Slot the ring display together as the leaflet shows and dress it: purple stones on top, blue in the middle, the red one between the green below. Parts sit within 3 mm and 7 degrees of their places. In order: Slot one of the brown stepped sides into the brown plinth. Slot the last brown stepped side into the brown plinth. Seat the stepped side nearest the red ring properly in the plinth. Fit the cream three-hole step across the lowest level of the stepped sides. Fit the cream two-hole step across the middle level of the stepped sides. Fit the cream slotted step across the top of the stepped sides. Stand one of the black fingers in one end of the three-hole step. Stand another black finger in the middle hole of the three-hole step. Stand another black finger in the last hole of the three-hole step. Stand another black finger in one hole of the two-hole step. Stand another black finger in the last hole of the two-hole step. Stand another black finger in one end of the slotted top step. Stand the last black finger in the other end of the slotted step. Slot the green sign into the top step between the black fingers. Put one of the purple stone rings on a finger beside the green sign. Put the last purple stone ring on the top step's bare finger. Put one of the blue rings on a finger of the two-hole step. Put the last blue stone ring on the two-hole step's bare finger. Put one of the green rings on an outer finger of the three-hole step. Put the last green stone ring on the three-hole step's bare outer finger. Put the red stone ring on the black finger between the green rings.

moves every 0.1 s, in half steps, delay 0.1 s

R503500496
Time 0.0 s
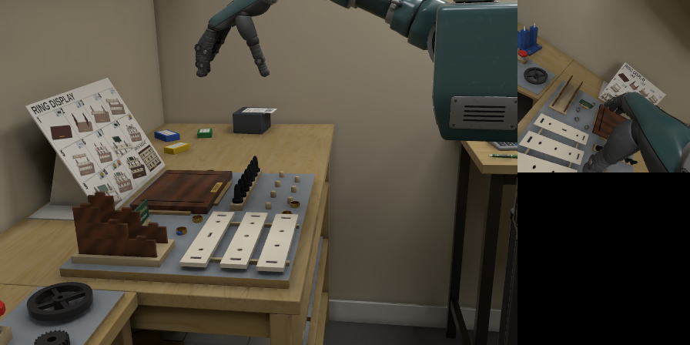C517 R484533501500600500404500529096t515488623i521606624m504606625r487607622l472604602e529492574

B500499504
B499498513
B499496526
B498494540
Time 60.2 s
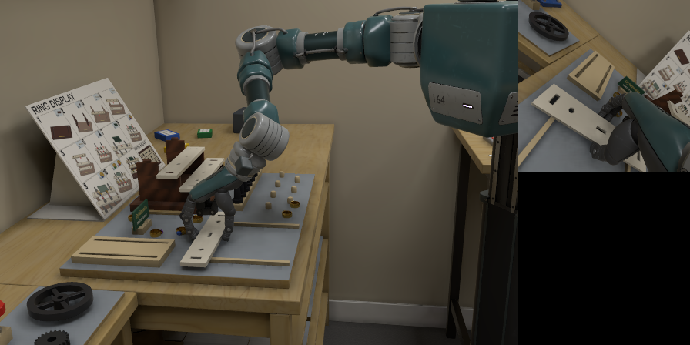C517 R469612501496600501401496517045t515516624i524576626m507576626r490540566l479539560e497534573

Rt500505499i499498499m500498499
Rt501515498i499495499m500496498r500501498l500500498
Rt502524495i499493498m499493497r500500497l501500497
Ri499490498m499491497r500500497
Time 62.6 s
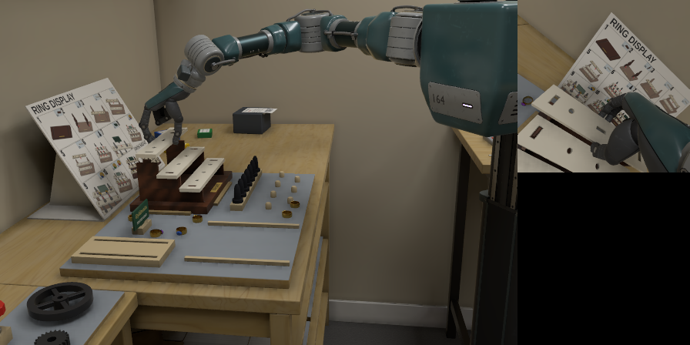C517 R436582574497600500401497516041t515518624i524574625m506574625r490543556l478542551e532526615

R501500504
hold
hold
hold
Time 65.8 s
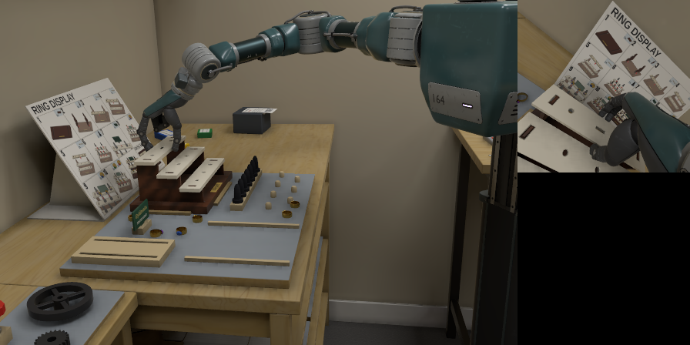C517 R435585575498600500401498516051t515513624i524579626m506579625r490543556l478542551e531526614

R583470526r500500504l501498504
R604486534r500500504e592518542
R607496536500502498500l501499503e599526537
R606506534r500500502e602532532
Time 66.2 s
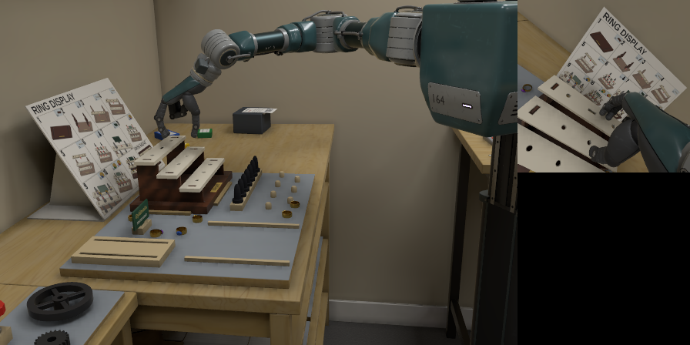C517 R449579580498600500401498517055t515511624i524582626m506581625r490541563l478539556e544528621

R604512534r500500502l500500502e604532524
R604520532e610526519
R604528534501500496500r500499501e610524511
R598536531e609520504
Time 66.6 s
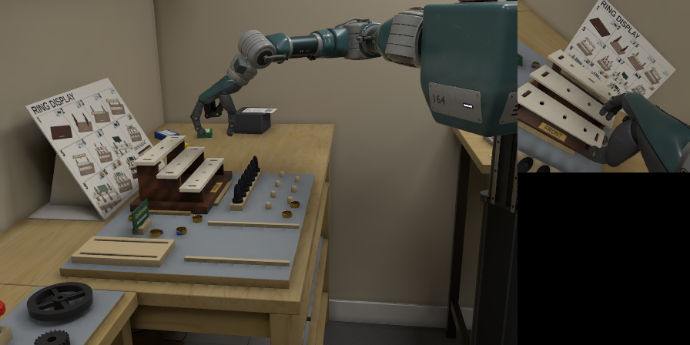C517 R470582587498600500402498517055t515511624i524582626m506581625r490541566l478539559e566534626

R589546527l501500501e598514496
R565554521e574508494
R540552513500500498500e541504495
R515534505
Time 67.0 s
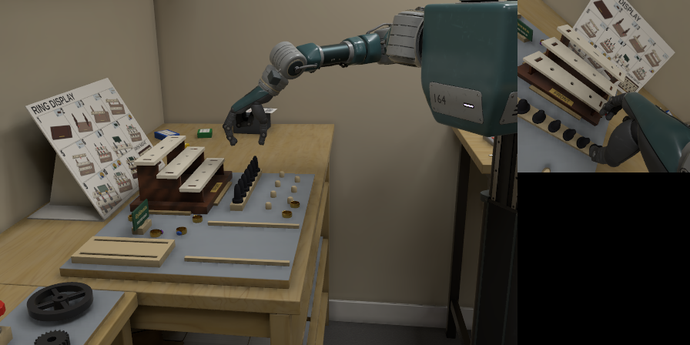C517 R487591592499600500402499517055t515511624i524582626m506581625r490540566l479539560e586537626

R504514499
hold
hold
hold
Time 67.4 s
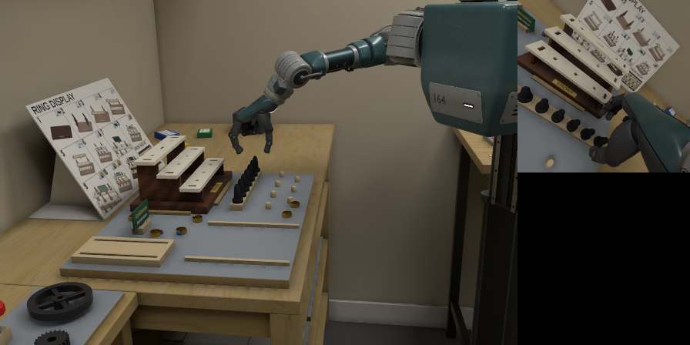C517 R489595593500600500402500517055t515511624i524582626m506581625r490540566l479539560e588537626

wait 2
R498498498
hold
R498500498
hold
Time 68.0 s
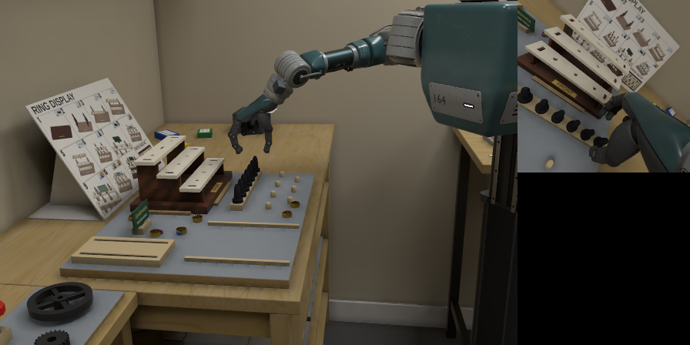C517 R489595593500600500402500517055t515511624i524582626m506581625r490540566l479539560e587537626

hold
hold
R500518498t500506500i500494500m500494500
R500538498t500512500i500489500m500489500
R500544498t500512500i500488500m500488500e494510499
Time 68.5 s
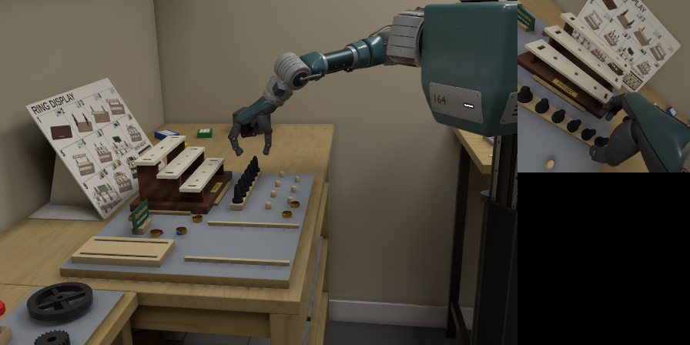C517 R489597593500600500402500517049t515514624i524579626m506578625r490540566l479539560e587537626

R500536498t500510500i500494500m500495500
R500520498t500503500i500494500m500495500
R502508498t500503500
Ri500497499m500498499
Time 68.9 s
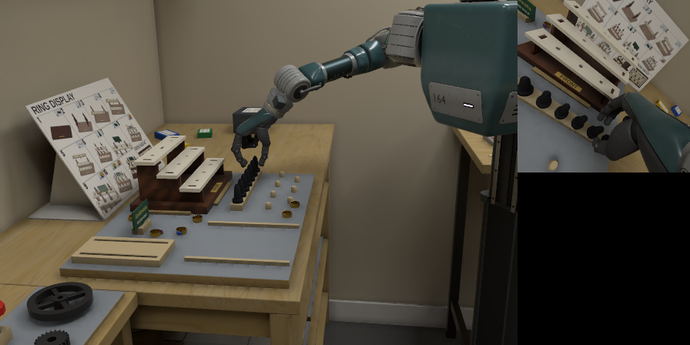C517 R489604593500600500402500517028t515525624i524568626m506568625r490540566l479539560e586539626

Rt501510498i499495499m500495499r500500498l500501498
Rt500501500i500499500m500499500r500501500l500501500
Rt501504499i500497500m500498500r500500499l500500499
Rt500501501m500497501r500500501l500499501
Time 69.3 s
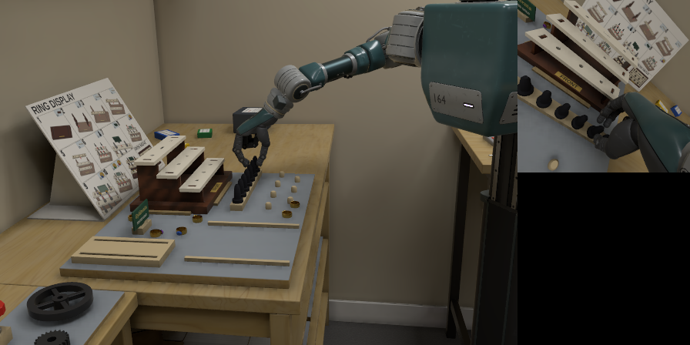C517 R489604593500600500402500517019t515530624i523564625m506565625r490540565l479540559e586538626

Ri500496500
Rt500502500i500496500m500496500
Rt500504500i500496500m500495500
Rt500504500i500496500m500495500
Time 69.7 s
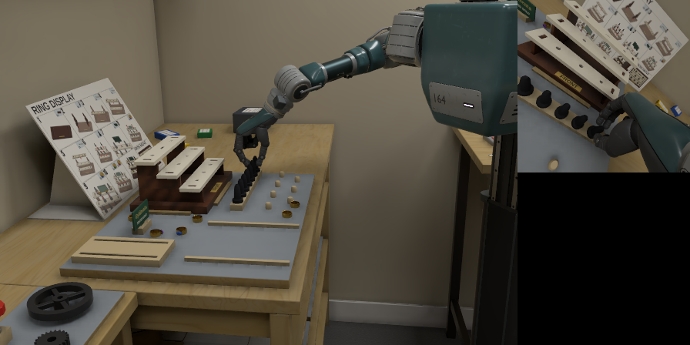C517 R489604593500600500402500517013t515532624i523560625m506561625r490540566l478539560e586538626

Rt500503500i500496500m500495500
Ri500496500m500495500
Rt500499500i500501500m500495500
Rt500503499i500499499m500499499
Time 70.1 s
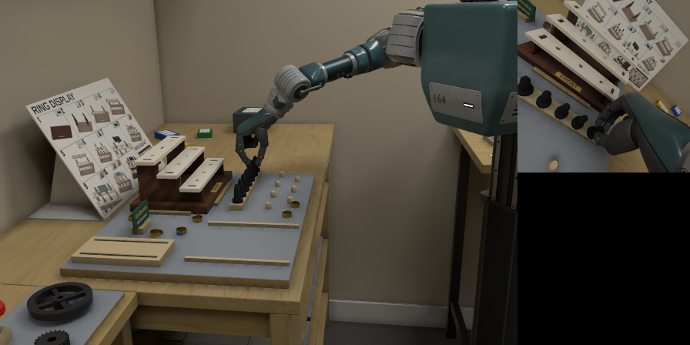C517 R489604593500600500402500517007t515534625i524557626m506555626r490540566l478539560e586538626

Rt500508498i499497499m500498498r500500498l500501499
Rm500499498r500500497l501500497
R495486495t500508498m500497498r500500497l501501497
R485462493500498502500i499496499r500500497
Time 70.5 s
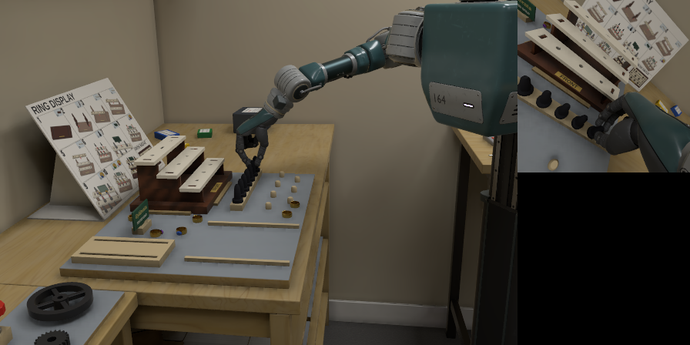C517 R489604593500600500402500517005t515536624i524557626m506555625r490540564l479539558e586538626

R466444486502498502500r500500497l501501498
R441442480502500502500i499495498r500500497l500500498e439494504
R422450472502502502500e415494502
R412460471502500502500t501507498r500501497l500500498e405486498
